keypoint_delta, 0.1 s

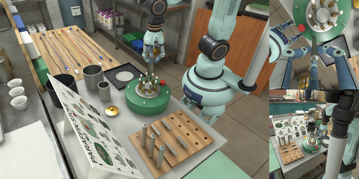R 88 437 753, 0 100 0, -90 0 43, 18, tips 0 -17 145, 15 9 145, -14 9 145. Base. Camera 627, 0 64 77, 100 0 0

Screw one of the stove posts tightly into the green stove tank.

R500500500499500519501500481t500500500i500500500m501500500 B500500500
